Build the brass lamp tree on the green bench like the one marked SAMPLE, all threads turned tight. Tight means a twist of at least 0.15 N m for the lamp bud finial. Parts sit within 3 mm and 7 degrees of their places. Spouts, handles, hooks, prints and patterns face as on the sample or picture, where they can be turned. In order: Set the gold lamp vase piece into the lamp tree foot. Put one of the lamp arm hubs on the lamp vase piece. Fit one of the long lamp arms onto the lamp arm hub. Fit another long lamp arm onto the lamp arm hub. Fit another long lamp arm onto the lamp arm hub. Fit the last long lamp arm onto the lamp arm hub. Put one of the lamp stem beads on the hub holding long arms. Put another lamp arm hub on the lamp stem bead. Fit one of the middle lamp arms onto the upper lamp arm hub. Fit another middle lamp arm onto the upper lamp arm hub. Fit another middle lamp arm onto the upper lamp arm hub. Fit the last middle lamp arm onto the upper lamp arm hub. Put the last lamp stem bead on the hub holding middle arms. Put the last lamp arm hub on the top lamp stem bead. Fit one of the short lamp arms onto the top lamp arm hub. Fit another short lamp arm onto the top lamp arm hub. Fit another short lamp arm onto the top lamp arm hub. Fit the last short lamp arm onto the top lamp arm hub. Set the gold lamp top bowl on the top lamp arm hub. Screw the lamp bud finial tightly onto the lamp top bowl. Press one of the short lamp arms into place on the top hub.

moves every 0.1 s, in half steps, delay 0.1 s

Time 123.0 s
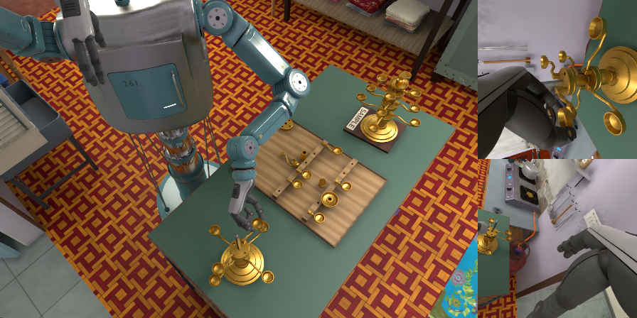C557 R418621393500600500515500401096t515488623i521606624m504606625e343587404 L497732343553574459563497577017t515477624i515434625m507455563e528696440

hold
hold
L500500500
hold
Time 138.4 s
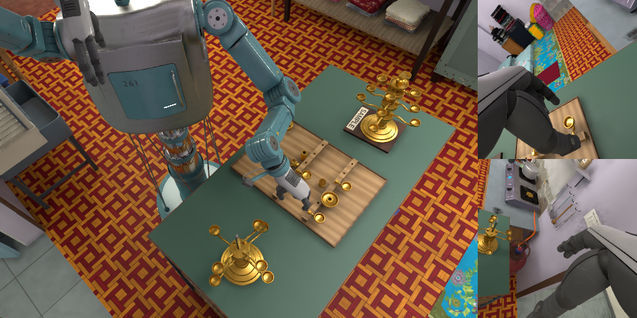C557 R418621393500600500515500401096t515488623i521606624m504606625e343587404 L529727362501600502413500549037t515489624i515418626m506457574e524700442

L557510598504492501500e546486595
L544510578506480502500e528488559
L534510560510466503500e509496527
L532512558513452505500
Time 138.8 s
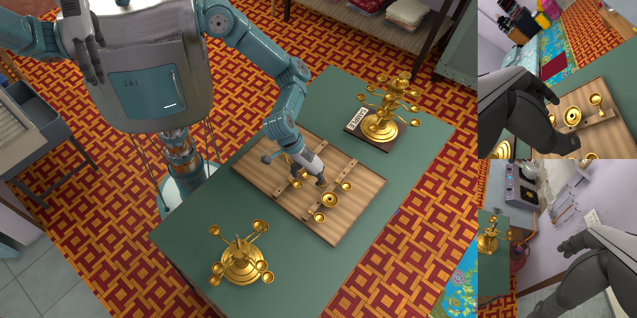C557 R418621393500600500515500401096t515488623i521606624m504606625e343587404 L539729380499600505407497537037t515489624i515418626m506457574e531699456

L533514562514444508500
L531520564516438510500e534458503
L530522566515432512500e569412506
L534520569515426512500e564408506
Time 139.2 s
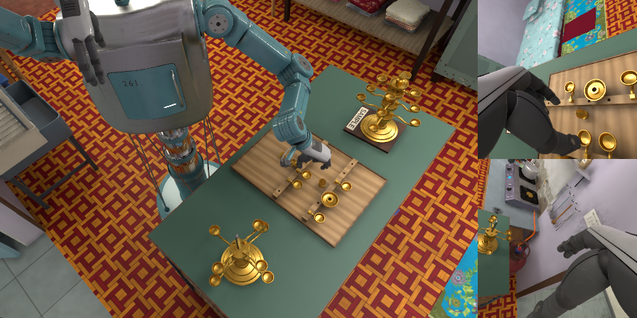C557 R418621393500600500515500401096t515488623i521606624m504606625e343587404 L545733393488598512401488493037t515489624i515418626m506457574e537691457

L527524569512424516500e541434511
L522528566510426519500e529448516
L516532564507426520500e526450521
L511538563505426520500e520456526
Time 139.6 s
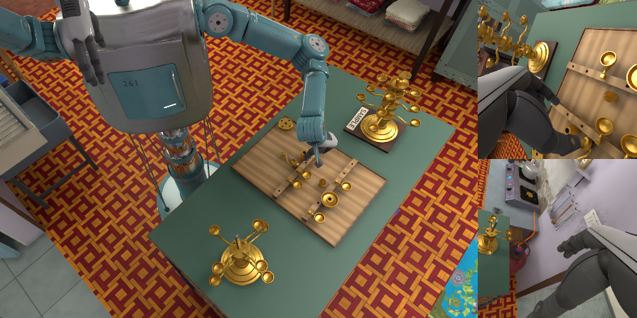C557 R418621393500600500515500401096t515488623i521606624m504606625e343587404 L549739407469595508421479442037t515489624i515418626m506457574e544678461

L503544561501426519500e514468533
L494550556499428520500e506484539
L484554552497430520500
L477558541495436517500
